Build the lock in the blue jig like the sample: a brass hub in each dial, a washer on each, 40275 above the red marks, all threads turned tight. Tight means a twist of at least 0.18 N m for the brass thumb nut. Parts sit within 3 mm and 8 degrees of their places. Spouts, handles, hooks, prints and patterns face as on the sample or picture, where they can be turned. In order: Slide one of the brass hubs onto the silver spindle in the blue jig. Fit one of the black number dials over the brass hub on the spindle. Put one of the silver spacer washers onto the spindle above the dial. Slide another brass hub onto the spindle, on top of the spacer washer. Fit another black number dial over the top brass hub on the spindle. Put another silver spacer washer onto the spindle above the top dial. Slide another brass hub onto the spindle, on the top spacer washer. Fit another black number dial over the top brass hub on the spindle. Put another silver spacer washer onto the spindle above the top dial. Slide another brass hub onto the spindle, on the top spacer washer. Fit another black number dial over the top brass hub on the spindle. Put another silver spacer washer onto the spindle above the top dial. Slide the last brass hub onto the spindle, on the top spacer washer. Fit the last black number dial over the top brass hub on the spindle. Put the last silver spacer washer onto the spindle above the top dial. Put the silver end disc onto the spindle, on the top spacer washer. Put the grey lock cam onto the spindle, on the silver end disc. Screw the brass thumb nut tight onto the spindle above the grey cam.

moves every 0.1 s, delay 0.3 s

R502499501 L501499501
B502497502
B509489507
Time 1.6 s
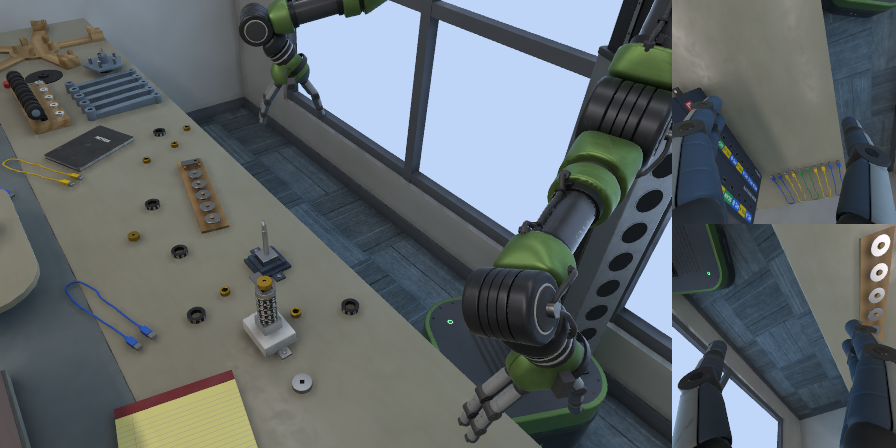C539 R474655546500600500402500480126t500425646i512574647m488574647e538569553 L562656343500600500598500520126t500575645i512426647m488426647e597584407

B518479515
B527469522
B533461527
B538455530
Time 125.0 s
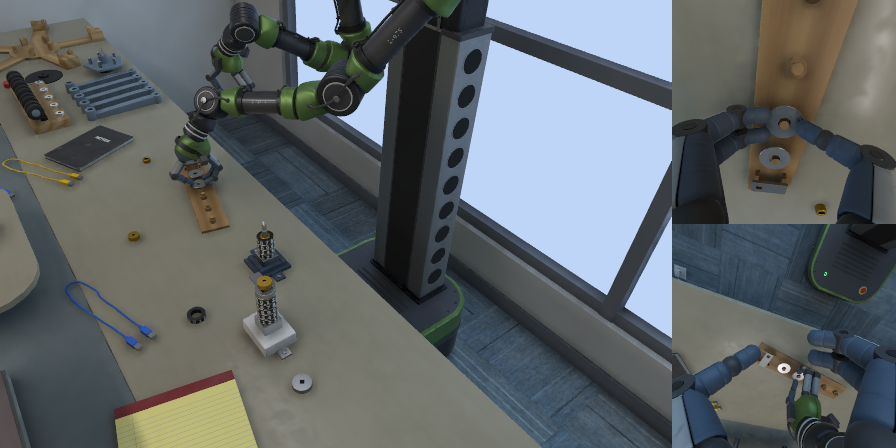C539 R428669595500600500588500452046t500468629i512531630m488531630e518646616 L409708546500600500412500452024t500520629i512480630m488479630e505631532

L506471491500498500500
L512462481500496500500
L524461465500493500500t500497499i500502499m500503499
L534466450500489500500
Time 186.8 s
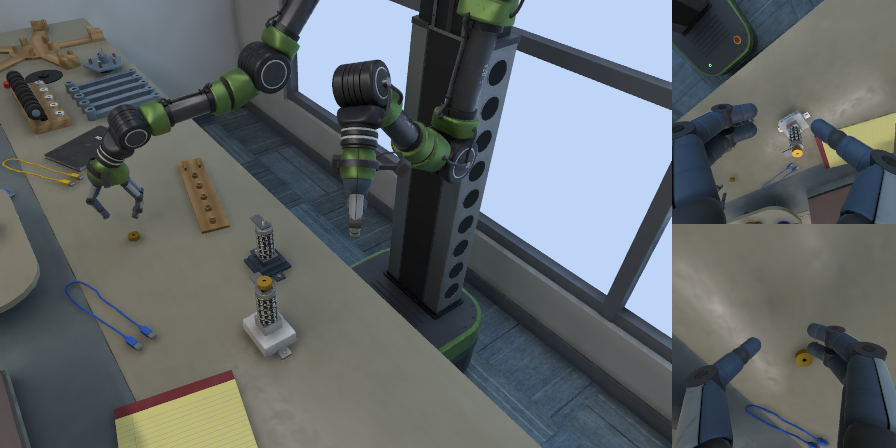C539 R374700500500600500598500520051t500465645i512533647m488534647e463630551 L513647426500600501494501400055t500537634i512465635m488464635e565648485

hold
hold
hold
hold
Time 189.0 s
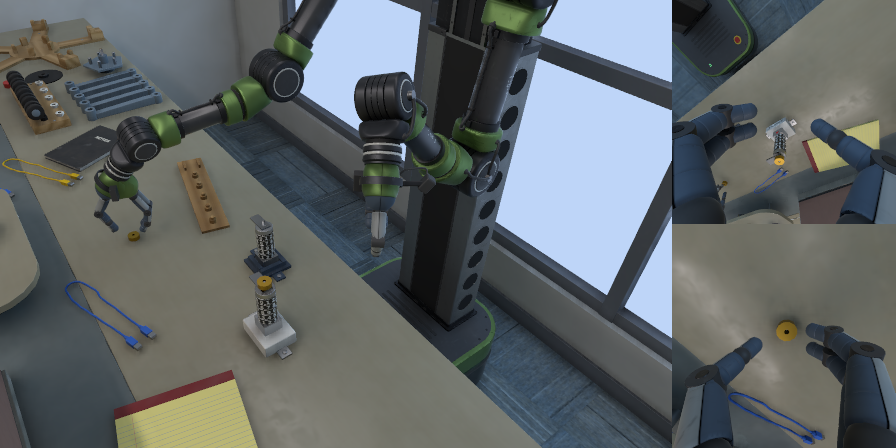C539 R379702493500600500599500517044t500469645i512530647m488530647e466629545 L518647420500600500494500400055t500537634i512465635m488464635e568648479

Rt500505500i500495500m500495500
Rt500505500i500495500m500495500
Rt500505500i500495500m500495500
Rt500505500i500495500m500495500
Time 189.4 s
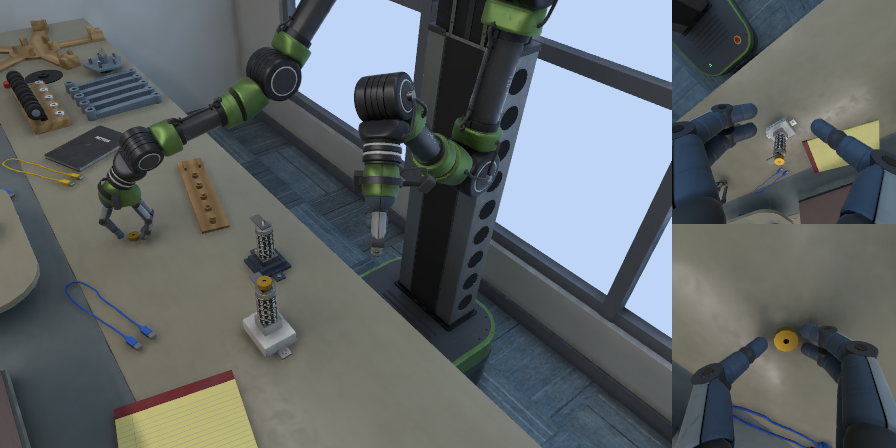C539 R379708494500600500599500514033t500474645i512525647m488525647e465628544 L518647420500600500494500400055t500537634i512465635m488464635e568648479

Rt500505500i500495500m500495500
Rt500505500i500495500m500495500
Rt500501499i500499499m500499499
Rt500504498i500496498m500497498
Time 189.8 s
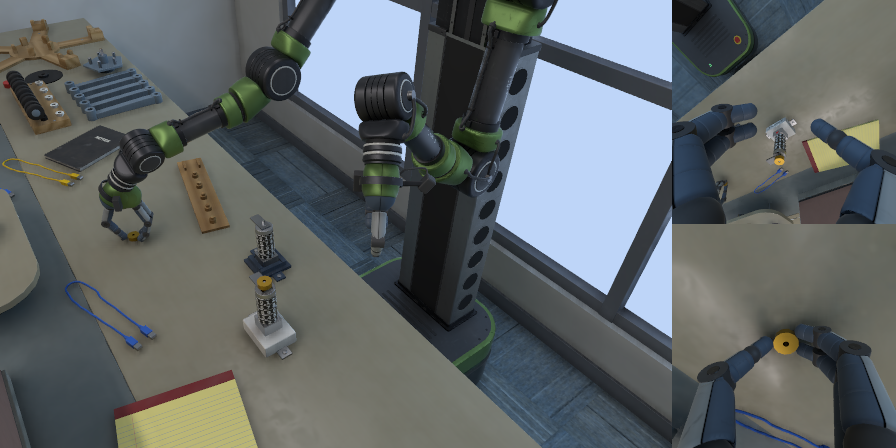C539 R379708494500600500599500514021t500480646i512519647m488519647e465627544 L518647420500600500494500400055t500537634i512465635m488464635e568648479

Rt500508497i500494498m500494498
R500496500t500509497i500494498e498495498 L501497501
R501491500e498490498 L501491501e499492499
R501484500i500493498m500493498e498482498 L501484501e499485499
R501477501e498476499 L501477500e499478499
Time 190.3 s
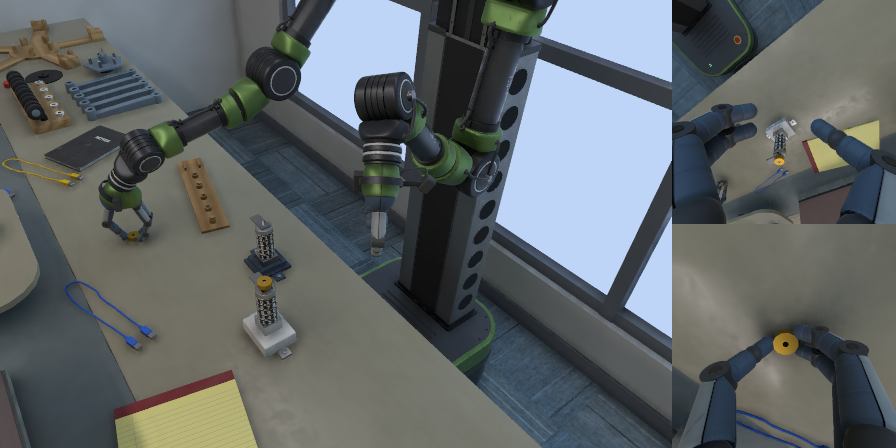C539 R379708494500600500599500514019t500482645i512518646m488518646e465627544 L518647420500600500494500400055t500537634i512465635m488464635e568648479

R501470501e499473499 L501471500e498473498
R501464501e500472500 L501465500e495471496
R501465501e500471500 L501466501e496470497
R501467501e499470499 L501468501e497471498
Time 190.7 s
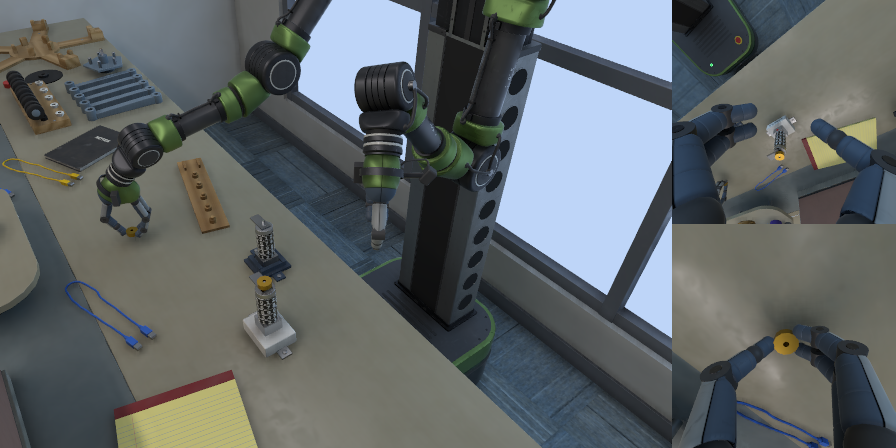C539 R379702494500600500599500514019t500482645i512518646m488518647e465622544 L518641420500600500494500400055t500537634i512465635m488464635e568643479

R501469501e498470499 L501470501e499471499
R501469500e498469499 L501470501e499471499
R501471500e498469498 L501471501e499471500
R501471500e498469498 L501471501e499471499
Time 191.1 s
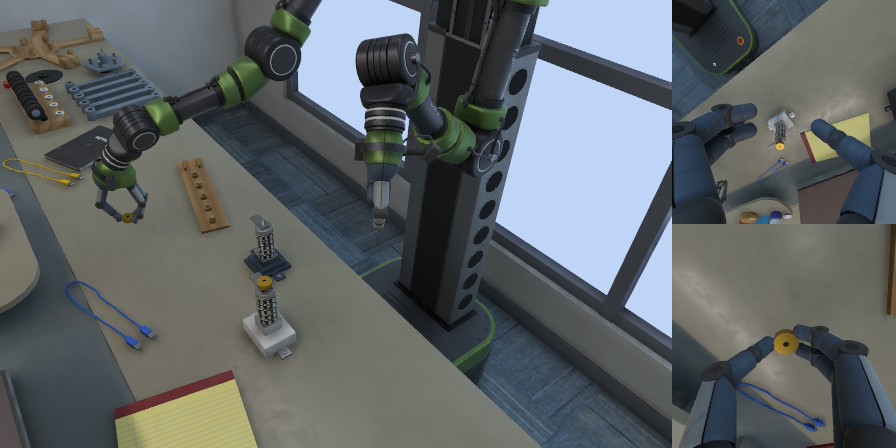C539 R379692494500600500599500514019t500482645i512518646m488518647e465613544 L518631420500600500494500400055t500537634i512465635m488464635e567633478

R501472501e498469498 L501473501e500472500
R501471501e498470499 L501472501e499471499
R501470501e498470499 L501471500e499471499
R501470501e498469499 L501471500e499471499
